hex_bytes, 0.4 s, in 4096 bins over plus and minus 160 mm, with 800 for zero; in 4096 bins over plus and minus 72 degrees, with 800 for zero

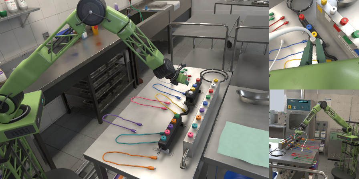R 240 689 1105, 61 69 39, 61 -9 -79, 12. Base. Camera 829, -6 53 85, 99 12 0

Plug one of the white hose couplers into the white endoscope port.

7A98D98D37CD8558D8FFF800800800
